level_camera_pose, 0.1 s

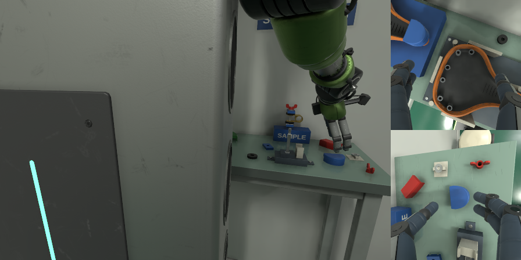R 413 207 616, 38 91 18, -18 26 -95, 57, tips 0 -38 146, 12 37 147, -12 37 147. L -328 140 896, -4 91 41, 100 5 -2, 126, tips 0 75 145, 12 -74 147, -12 -74 147. Base. Camera 285, 0 28 96, 100 0 0
R603552404538591518482526405057t500500500i500500500m500500500 L418535474496591541600505498126t500500500i500500500m500500500 B500500500

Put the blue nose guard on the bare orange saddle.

R604554404537592511481519404058
